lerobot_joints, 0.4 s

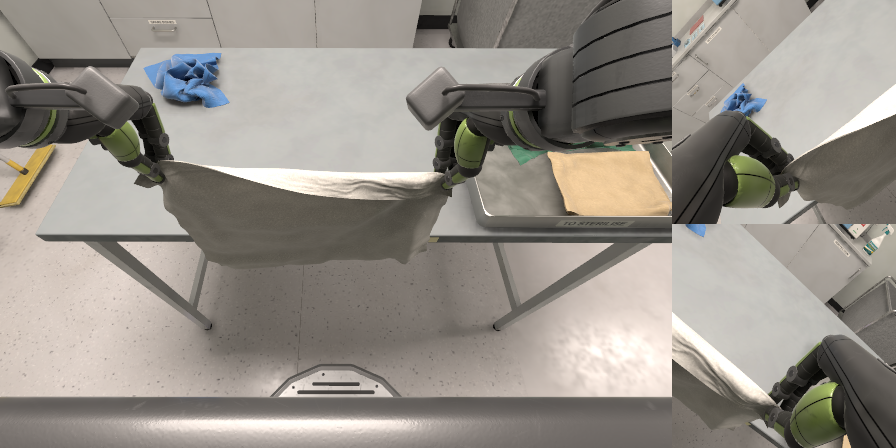R joints 119 51 -92 143 79 -85 88, 345 -129 1037, 1 1 -100, 99 11 1, 0, tips 18 32 123, 23 46 124, 5 42 123, -10 43 56, -22 42 51. L joints 123 71 -98 144 81 -81 69, 348 212 1034, 0 0 -100, -99 11 0, 0, tips 16 -42 125, 23 -51 126, 6 -47 125, -10 -43 56, -22 -42 51. Torso joints 373. Base. Head 0 58. Camera 90 1 1327, 53 0 -85, 0 -100 0
{"right_j1.pos": 119.0, "right_j2.pos": 50.6, "right_j3.pos": -92.4, "right_j4.pos": 143.1, "right_j5.pos": 79.5, "right_j6.pos": -84.7, "right_j7.pos": 88.3, "right_grip.pos": 0, "right_thumb_x.pos": 17.9, "right_thumb_y.pos": 32.3, "right_thumb_z.pos": 123.2, "right_index_x.pos": 22.9, "right_index_y.pos": 45.6, "right_index_z.pos": 124.1, "right_middle_x.pos": 5.4, "right_middle_y.pos": 42.4, "right_middle_z.pos": 122.6, "right_ring_x.pos": -10.1, "right_ring_y.pos": 43.1, "right_ring_z.pos": 55.8, "right_little_x.pos": -21.9, "right_little_y.pos": 41.8, "right_little_z.pos": 50.7, "left_j1.pos": 123.3, "left_j2.pos": 70.7, "left_j3.pos": -98.1, "left_j4.pos": 143.9, "left_j5.pos": 81.0, "left_j6.pos": -80.6, "left_j7.pos": 68.9, "left_grip.pos": 0, "left_thumb_x.pos": 15.6, "left_thumb_y.pos": -42.2, "left_thumb_z.pos": 125.0, "left_index_x.pos": 22.9, "left_index_y.pos": -51.0, "left_index_z.pos": 125.7, "left_middle_x.pos": 5.8, "left_middle_y.pos": -47.1, "left_middle_z.pos": 124.9, "left_ring_x.pos": -10.0, "left_ring_y.pos": -42.8, "left_ring_z.pos": 56.0, "left_little_x.pos": -21.8, "left_little_y.pos": -41.5, "left_little_z.pos": 51.1, "t1.pos": 372.7, "forward.pos": 0.0, "left.pos": 0.0, "turn_left.pos": 0.0, "pan.pos": 0.0, "tilt.pos": 58.0}

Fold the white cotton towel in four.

{"right_j1.pos": 119.0, "right_j2.pos": 50.6, "right_j3.pos": -92.4, "right_j4.pos": 143.1, "right_j5.pos": 79.6, "right_j6.pos": -84.8, "right_j7.pos": 88.3, "right_grip.pos": 0, "right_thumb_x.pos": 17.9, "right_thumb_y.pos": 56.7, "right_thumb_z.pos": 113.3, "right_index_x.pos": 19.0, "right_index_y.pos": 34.0, "right_index_z.pos": 118.8, "right_middle_x.pos": 4.4, "right_middle_y.pos": 33.8, "right_middle_z.pos": 117.8, "right_ring_x.pos": -10.1, "right_ring_y.pos": 42.7, "right_ring_z.pos": 55.8, "right_little_x.pos": -21.3, "right_little_y.pos": 41.1, "right_little_z.pos": 51.1, "left_j1.pos": 123.3, "left_j2.pos": 70.7, "left_j3.pos": -98.1, "left_j4.pos": 144.0, "left_j5.pos": 81.0, "left_j6.pos": -80.6, "left_j7.pos": 68.8, "left_grip.pos": 0, "left_thumb_x.pos": 18.6, "left_thumb_y.pos": -72.7, "left_thumb_z.pos": 110.5, "left_index_x.pos": 19.6, "left_index_y.pos": -36.5, "left_index_z.pos": 119.3, "left_middle_x.pos": 4.7, "left_middle_y.pos": -33.3, "left_middle_z.pos": 116.6, "left_ring_x.pos": -9.9, "left_ring_y.pos": -42.4, "left_ring_z.pos": 55.9, "left_little_x.pos": -21.4, "left_little_y.pos": -41.5, "left_little_z.pos": 51.0, "t1.pos": 372.8, "forward.pos": 0.1, "left.pos": 0.0, "turn_left.pos": 0.0, "pan.pos": 0.0, "tilt.pos": 58.0}
